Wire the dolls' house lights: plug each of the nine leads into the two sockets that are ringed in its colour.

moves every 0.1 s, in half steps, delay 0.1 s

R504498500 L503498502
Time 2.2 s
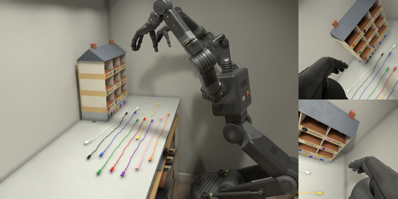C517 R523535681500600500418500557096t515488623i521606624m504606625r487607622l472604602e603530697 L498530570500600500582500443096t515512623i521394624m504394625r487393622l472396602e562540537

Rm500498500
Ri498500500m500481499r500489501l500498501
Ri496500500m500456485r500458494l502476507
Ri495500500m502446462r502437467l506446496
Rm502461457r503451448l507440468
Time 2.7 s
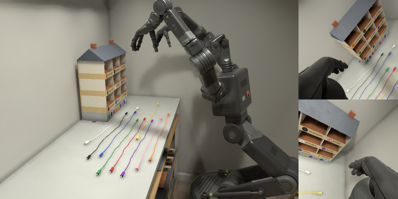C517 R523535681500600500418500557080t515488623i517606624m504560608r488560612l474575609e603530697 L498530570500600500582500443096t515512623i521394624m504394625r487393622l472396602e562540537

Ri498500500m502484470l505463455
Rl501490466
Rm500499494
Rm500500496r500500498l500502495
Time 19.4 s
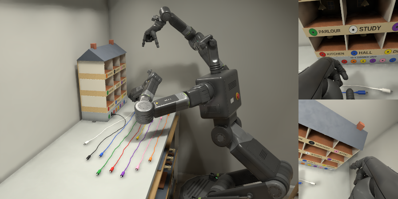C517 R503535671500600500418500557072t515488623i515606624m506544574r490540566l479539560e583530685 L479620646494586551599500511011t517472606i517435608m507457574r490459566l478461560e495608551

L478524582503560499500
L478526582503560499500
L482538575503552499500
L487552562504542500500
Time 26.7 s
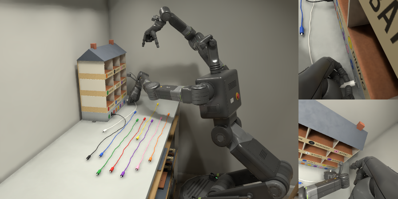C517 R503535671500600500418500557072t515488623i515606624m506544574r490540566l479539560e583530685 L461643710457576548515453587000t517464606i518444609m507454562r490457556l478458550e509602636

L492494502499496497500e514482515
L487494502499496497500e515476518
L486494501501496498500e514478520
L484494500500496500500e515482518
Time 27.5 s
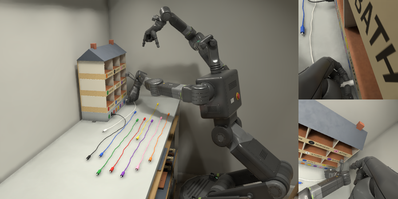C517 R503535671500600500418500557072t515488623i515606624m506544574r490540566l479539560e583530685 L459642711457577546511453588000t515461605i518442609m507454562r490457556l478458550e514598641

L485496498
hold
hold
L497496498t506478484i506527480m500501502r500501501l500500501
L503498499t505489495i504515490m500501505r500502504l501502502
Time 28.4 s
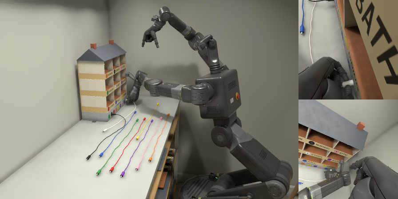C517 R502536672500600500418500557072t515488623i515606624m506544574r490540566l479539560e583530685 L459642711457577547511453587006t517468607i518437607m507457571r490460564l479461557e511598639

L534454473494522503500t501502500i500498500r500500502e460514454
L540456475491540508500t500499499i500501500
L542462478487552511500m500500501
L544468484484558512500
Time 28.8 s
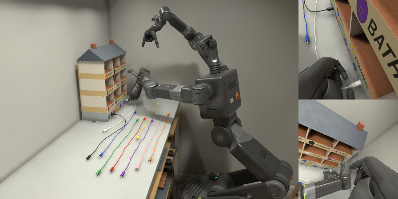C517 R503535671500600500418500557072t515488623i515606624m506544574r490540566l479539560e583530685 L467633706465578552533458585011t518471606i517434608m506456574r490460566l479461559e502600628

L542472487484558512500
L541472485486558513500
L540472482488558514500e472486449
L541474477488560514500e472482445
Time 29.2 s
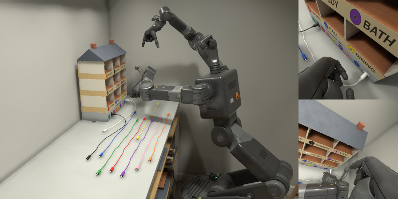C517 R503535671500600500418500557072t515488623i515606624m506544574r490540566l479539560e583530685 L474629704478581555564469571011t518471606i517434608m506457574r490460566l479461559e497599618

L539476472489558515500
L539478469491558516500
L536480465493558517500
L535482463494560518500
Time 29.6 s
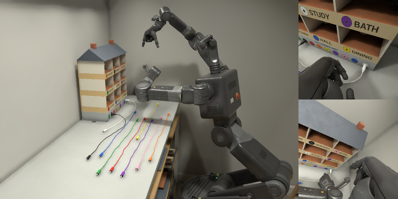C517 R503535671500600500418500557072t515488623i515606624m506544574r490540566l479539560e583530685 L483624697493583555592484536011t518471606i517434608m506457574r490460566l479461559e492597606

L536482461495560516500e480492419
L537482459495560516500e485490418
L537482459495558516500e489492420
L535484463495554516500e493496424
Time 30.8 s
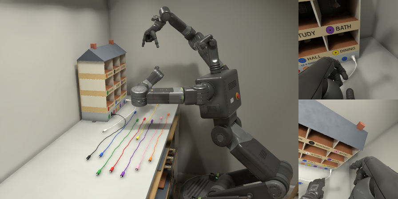C517 R502535671500600500418500557072t515488623i515606624m506544574r490540566l479539560e583530686 L493620685509585551598500482011t518471606i517434608m506457574r490460566l479461559e489595582

L503498502 B505481547
B507476559
B508473566
B508471569
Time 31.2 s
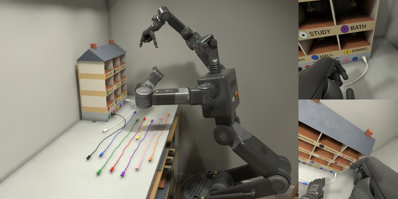C517 R499535662500600500410500544072t515488623i515606624m506544574r490540566l479539560e575530689 L487620675502585552600500496011t518471606i517434608m506457574r490460566l479461559e499595571

B508472569
B507475563
B506479552
B504484539
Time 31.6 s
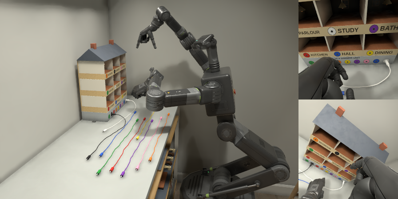C517 R496535650500600500403500526072t515488623i515606624m506544574r490540566l479539560e565530690 L482620660491585551599500516011t518471606i517434608m506457574r490460566l479461559e514595561

B502491523
hold
hold
hold
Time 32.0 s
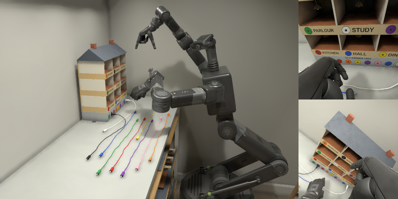C517 R495535646500600500402500520072t515488623i515606624m506544574r490540566l479539560e564530690 L481620655489585551598500522011t518471606i517434608m506457574r490460566l479461559e517595559

hold
hold
L491522492500518500500
L480548479500538500500
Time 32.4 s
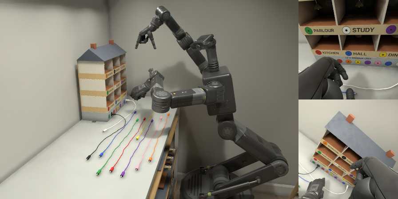C517 R495535646500600500402500520072t515488623i515606624m506544574r490540566l479539560e564530691 L481621655490585551598500518011t518471606i517434608m506457574r490460566l479461559e517596558

L472568468501548498500
L473568471503550499500
L476562474502546501500
L479550481502538501500e518514473
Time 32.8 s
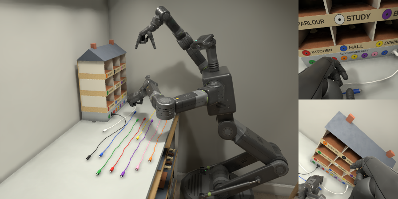C517 R495535645500600500402500520072t515488623i515606624m506544574r490540566l479539560e564530691 L476635649508585552599500485011t518471606i517434608m506457574r490460566l479461559e524603547

L486530488502524501500
hold
hold
hold
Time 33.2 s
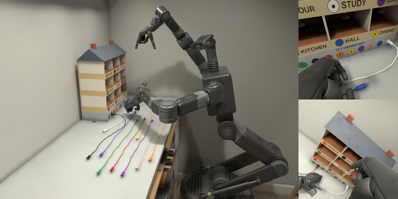C517 R495535646500600500402500520072t515488623i515606624m506544574r490540566l479539560e564530691 L474639647514585551597500475011t518471606i517434608m506457574r490460566l479461559e525604545

hold
L509510521500496500500
L514524540500494500500
L516534544500494500500
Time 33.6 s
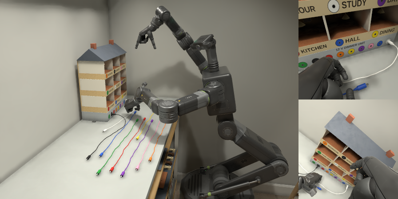C517 R495535645500600500402500520072t515488623i515606624m506544574r490540566l479539560e564530690 L475640650513585552597500476011t518471606i517434608m506457574r490460566l479461559e524605547

L512534532
L508530518499498502500
L503524506
L503512502
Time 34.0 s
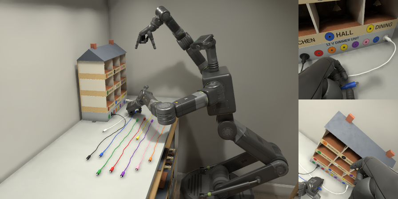C517 R495535646500600500402500520072t515488623i515606624m506544574r490540566l479539560e564530690 L476647655511585552598500478011t518471606i517434608m506457574r490460566l479461559e522609550

hold
hold
L502502501
Li500501500
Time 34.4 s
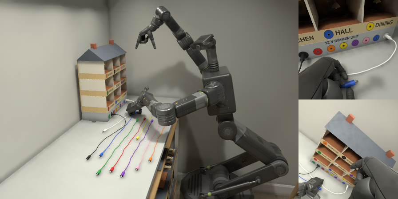C517 R495535646500600500402500520072t515488623i515606624m506544574r490540566l479539560e564530690 L476648655511585552598501478011t518471606i517435608m506457574r490460566l479461559e523610550

Lt500496500i501505500
hold
Lt500496500i501505500
Li500505500
Li500505500
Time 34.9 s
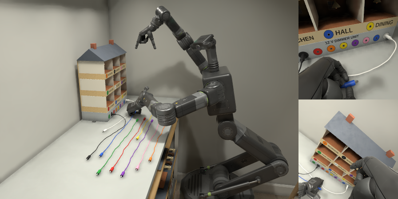C517 R495535646500600500402500520072t515488623i515606624m506544574r490540566l479539560e564530690 L476648655511585552598501479004t518467606i518440608m506456574r490460566l479461559e523610550

Lt499498500i500505500
Lt500499500i500501500
Lt501491495i502510494m500500499r500500499l500499499
Lt502480488i504519487m500500497r500500497l500499498
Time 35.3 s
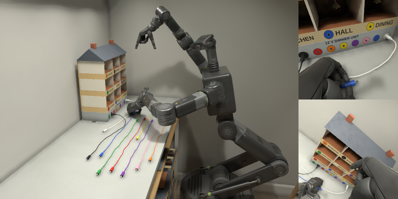C517 R495535646500600500402500520072t515488623i515606624m506544574r490540566l479539560e564530690 L476648655510585552598501479002t518466606i518442608m506456574r490460566l479461559e523610550

L503502502t504474482i506525480m500500497l501500497
L503492502m500500497r500500497l501500497
L503476502m500500497r500500497
L503454511499494497500t504475483i506524481m500500497r500500497l500500498
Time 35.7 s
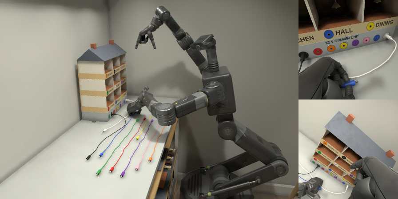C517 R495535646500600500402500520072t515488623i515606624m506544574r490540566l479539560e564530690 L476646655511585552598500479000t518464606i519443608m506456570r490460562l479461555e522609551

L501436526500484493500t503479486i505521485m500500497r500500497l500500498e480468527
L503432550499472490500t502483489i504518488m500500497r500500497l500500498e467464557
L502440573497458485500t501487493i503514492m500500497r500499497l500499498e457466591
L502452589498450483500t502486492i503515491m500500497r500499497l500499498e456472616
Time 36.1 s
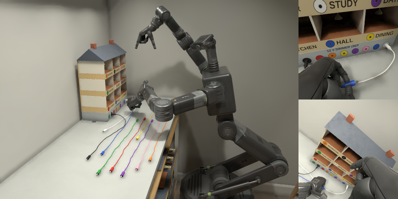C517 R495535645500600500402500520072t515488623i515606624m506544574r490540566l479539560e564530691 L476636662508585553600495492000t518464606i518444608m506456566r490460559l479461553e516603561

L500462592499446481500m500500497e463474629
L500474588502444480500t502483489i504517488m500499498r499499499l500499499e476480629
L501486582504444481500t503481487i504519486e486486624
L500494569506444485500t503478485i505521484r499498499l500499499e496492611
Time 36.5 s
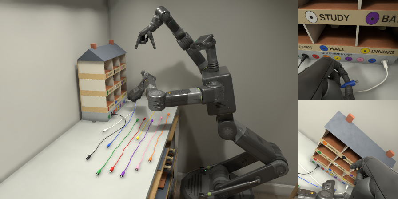C517 R495535646500600500402500520072t515488623i515606624m506544574r490540566l479539560e564530690 L475629679500584555594481529000t518464606i519444608m506456563r490459557l478459551e511598586

L497502554508446486500t504476483i506523481m500499500e502498596
L493502540510444487500i506523482e507500580
L494506531510444487500t503480487i505520486m500499499r500499499l500499499
L493508524510444490500t502484490i504516489m500499498r500499498
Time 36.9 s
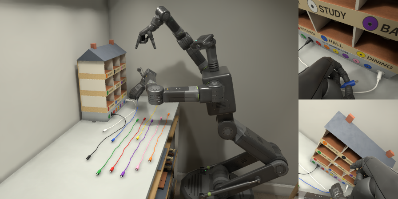C517 R495535646500600500402500520072t515488623i515606624m506544574r490540566l479539560e564530690 L473630690485581557571469563000t518464606i518444608m506455562r490457556l478458550e512598603

L492508521510444490500t502488493i503513492m500500499
L492508521511444488500r500499500e517494563
L492508521511444488500m500501501r500500501l500500501e518476561
L486516520510448490500e518470557
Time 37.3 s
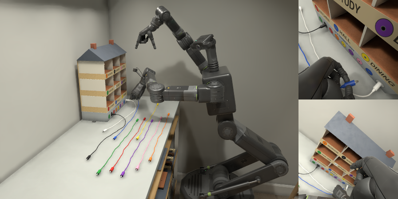C517 R495535646500600500402500520072t515488623i515606624m506544574r490540566l479539560e564530690 L471632694472579555543460581000t518464606i518444608m506455561r490456555l478457550e515597616

L477534519509454492500e520476558
R503498499 L469546517506466494500e523492552
L468548512t502486492i503515491l501501500e520510541
L475538507t502483490i504517489e513516526
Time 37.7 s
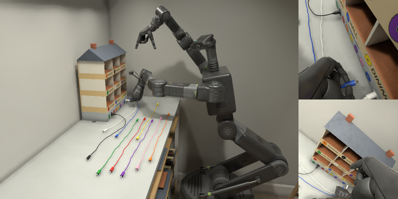C517 R495535646500600500402500520072t515488623i515606624m506544574r490540566l479539560e564530690 L465640698461578549516454587000t518464606i518444608m506455562r490457556l478458551e519595626

L488520500t503481487i505519486
Lt502481488i504519486
Lt502485491i503515490r500500499l500499500
Lt502487493i503513492
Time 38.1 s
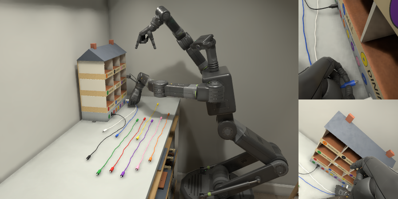C517 R495535646500600500402500520072t515488623i515606624m506544574r490540566l479539560e564530690 L463643698461578549517453587000t518464606i519444608m506455562r490457556l478458550e519596627

hold
Ll501501500
hold
L501498498
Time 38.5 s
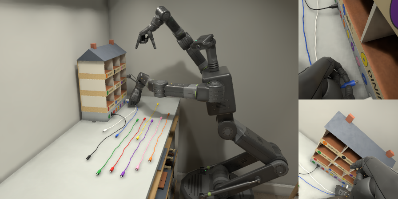C517 R495535646500600500402500520072t515488623i515606624m506544574r490540566l479539560e564530690 L463643698461578549517454587000t518464606i518444608m506455562r490457555l478458550e519596627

hold
hold
L496496500502500501500
L488494500
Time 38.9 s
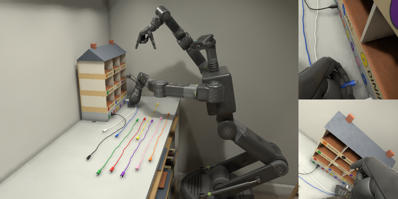C517 R495535646500600500402500520072t515488623i515606624m506544574r490540566l479539560e564530690 L463643698461578549517453587000t518464606i518444608m506455562r490457555l478458550e519596627

L486494501502500501500
L486496504
L486496504
L489496503
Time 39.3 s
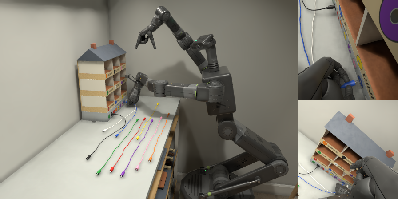C517 R495535646500600500402500520072t515488623i515606624m506544574r490540566l479539560e564530690 L459643699461577550517453586000t518464606i518444608m506455562r490457555l478458550e521596629

L493496500
Lt502485491i503516490r500500501l500500501
Lt503482489i504518487
L498498499t504479487i505520485
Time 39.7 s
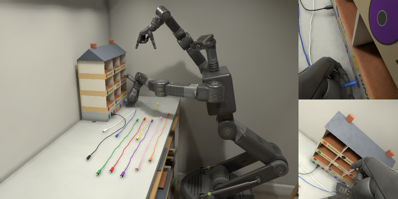C517 R496535646500600500402500520072t515488623i515606624m506544574r490540566l479539560e564530690 L459643699461577550517453587000t517464606i519444609m506455562r490457556l478458551e521596630

Lt504477484i505523482
L498496499501498503500t505474481i506525479
L496496500501496503500
L493496500501494503500
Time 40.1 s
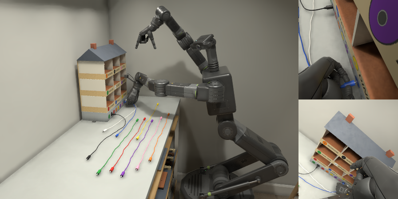C517 R495535646500600500402500520072t515488623i515606624m506544574r490540566l479539560e564530690 L459643699460577550516453587000t517464606i518444608m506455562r490457556l478458551e521596630

L488494500501492503500
L486494501499492502500
L484494500500494500500
L482494499
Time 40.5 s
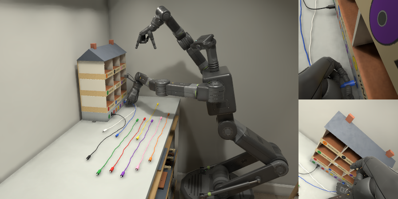C517 R496535646500600500402500520072t515488623i515606624m506544574r490540566l479539560e564530690 L458643700458577548513453587000t516463606i518443609m506455562r490457556l478458551e524596634

L479494500
L485494498t506474481i507527478
L485494498
hold
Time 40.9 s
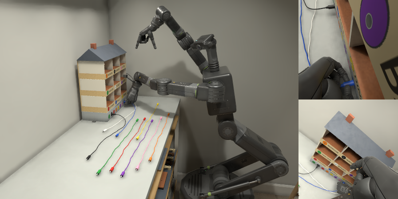C517 R496535646500600500402500520072t515488623i515606624m506544574r490540566l479539560e564530690 L456643700458577548512453587000t515463605i518442609m506455562r490457556l478458551e525595637

hold
L495496497t507475482m500500501
L502498497500498500500t505482489i505521485m500501503r500501502l500501501
L504498498t503496497i501506495m500502507r500504504l500501503
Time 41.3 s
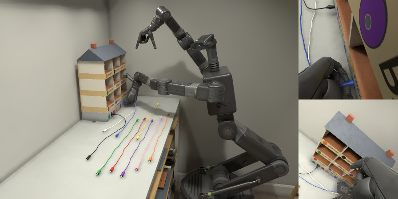C517 R496535646500600500402500520072t515488623i515606624m506544574r490540566l479539560e563530690 L456643700457577548512453587000t515462605i518442609m506455563r490457556l478458551e525596636

L505496496501500498500t502507501i499494499m500501507r500502508l501502506
L511482488t502509501i499492499m500500505r500501507
L522464478497504501500t502509502i499492500m500500503
L538450466491514504500t501504501i500496500m500500502r500500502l500500502
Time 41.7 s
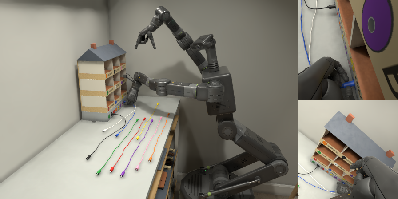C517 R495535646500600500402500520072t515488623i515606624m506544574r490540566l479539560e564530690 L457641699458577548511452587008t517470606i518436607m506457570r490460564l478461557e521595631

L551446456483528509500i500499500m500500504e461472415
L559448446477540512500i500501500r500500501l500500502
L558454439474546513500t500499499
L548464428476550514500
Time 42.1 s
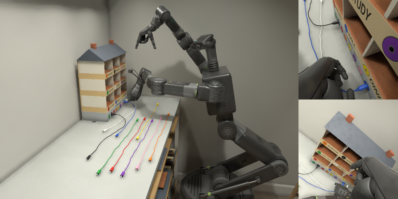C517 R495535646500600500402500520072t515488623i515606624m506544574r490540566l479539560e564530690 L469630688463580546536466587011t518472607i518435608m506457574r490460566l478461559e514589613

L537474415481554512500t499499500
L525484401489556512500e485484353
L518492393491556511500e498490339
L512496387494556510500e513498332
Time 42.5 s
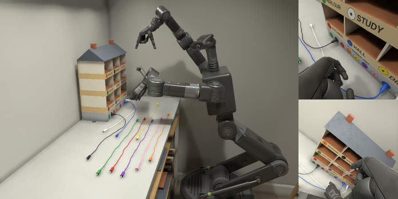C517 R495535646500600500402500520072t515488623i515606624m506544574r490540566l479539560e564530690 L475626669473582551569479570010t517471607i518435608m506457574r490460566l478461559e511586585

L510498386496558511500e532508329
L508500382496558511500e551514327
L507500384496556511500e569516337
L507500384497556510500e583516352
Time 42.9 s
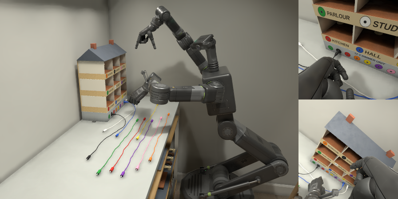C517 R495535645500600500402500520072t515488623i515606624m506544574r490540566l479539560e564530690 L477627646488582556592488538010t517471607i518435608m506457574r490460566l478461559e520588552

L506498386497558510500
L506500386496558511500
L505504387496556511500
L506520397496554511500
